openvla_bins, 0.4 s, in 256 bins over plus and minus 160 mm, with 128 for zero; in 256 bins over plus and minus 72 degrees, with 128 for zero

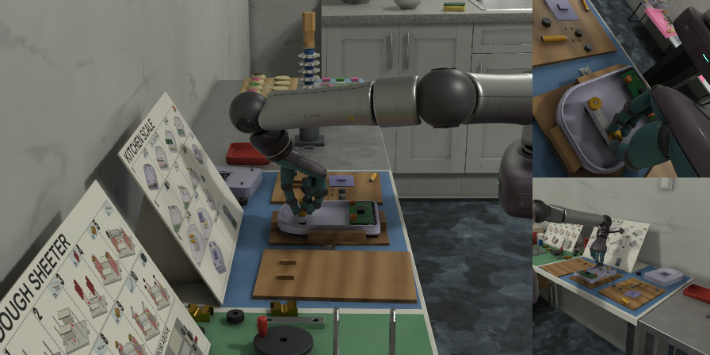R 70 57 1614, 1 94 33, 91 -14 38, 9, tips 14 34 124, 24 56 126, 6 59 125, -10 43 56, -22 41 51. Base. Camera 641, -2 -94 -33

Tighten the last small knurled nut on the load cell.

128 128 128 130 206 155 0 128 128 128 128 128 128 128 128 128 128 128 128 128 128 128 128 128 128
